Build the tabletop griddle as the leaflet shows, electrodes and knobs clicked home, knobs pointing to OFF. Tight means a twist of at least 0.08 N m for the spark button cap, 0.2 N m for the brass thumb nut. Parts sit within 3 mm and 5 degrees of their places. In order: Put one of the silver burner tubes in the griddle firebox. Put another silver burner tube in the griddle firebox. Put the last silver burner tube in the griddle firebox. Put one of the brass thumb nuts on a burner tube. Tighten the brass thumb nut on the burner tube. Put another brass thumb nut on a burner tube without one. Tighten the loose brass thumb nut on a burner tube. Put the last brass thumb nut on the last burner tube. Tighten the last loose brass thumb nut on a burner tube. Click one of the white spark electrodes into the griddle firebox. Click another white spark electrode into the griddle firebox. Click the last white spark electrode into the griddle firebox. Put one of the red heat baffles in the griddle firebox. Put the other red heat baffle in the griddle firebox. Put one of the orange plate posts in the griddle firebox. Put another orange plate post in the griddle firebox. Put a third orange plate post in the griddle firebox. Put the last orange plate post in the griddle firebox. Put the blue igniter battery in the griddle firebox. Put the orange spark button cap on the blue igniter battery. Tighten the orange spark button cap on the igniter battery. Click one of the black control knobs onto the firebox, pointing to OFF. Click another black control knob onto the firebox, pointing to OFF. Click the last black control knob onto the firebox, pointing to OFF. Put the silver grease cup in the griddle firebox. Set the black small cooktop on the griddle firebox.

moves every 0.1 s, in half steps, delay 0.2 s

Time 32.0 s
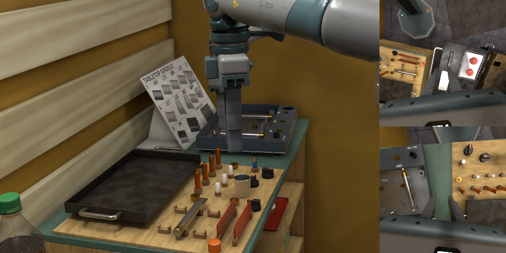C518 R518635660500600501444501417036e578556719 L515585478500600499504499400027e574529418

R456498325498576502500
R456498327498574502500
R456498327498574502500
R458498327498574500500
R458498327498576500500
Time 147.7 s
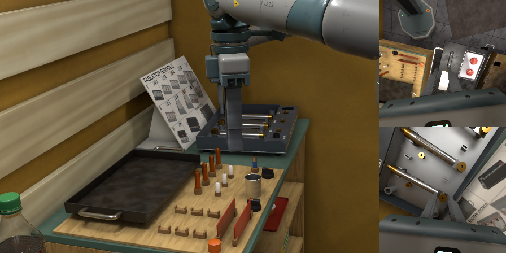C518 R525652759500600500405500469035e601561728 L515585478500600499504499400027e574528417

R502496498500408500465
R502496498500446500500
hold
hold
hold
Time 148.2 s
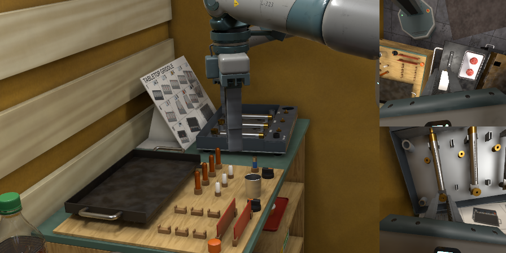C518 R525653759500600500449500414024e601561728 L515585478500600499504499400027e574528417

R502496498500534500500
R502496498502580500500
R502496498502620500500
R502496498500642500500
R502496498500650500500
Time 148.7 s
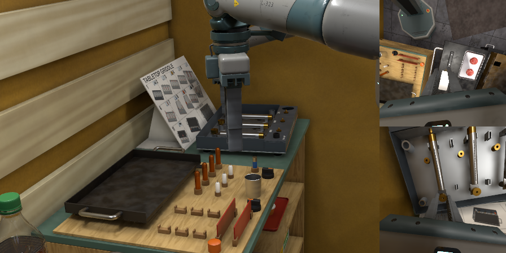C518 R525653759500600500432500427024e601561728 L515585478500600499504499400027e574528417

R502496498500652500500e496496498
R502496498500654500500
R502496498500654500500
R502496498500654500500
R502496498500654500500
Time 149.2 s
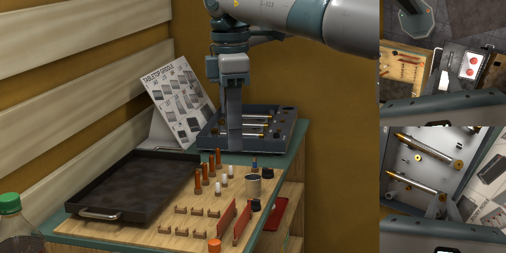C518 R525653759500600500402500521024e601561728 L515585478500600499504499400027e574528417

R502496498500654500500
R502496498500654500500
R502496498500654500500
R502496498500654500500
R502496498500654500500e494496498
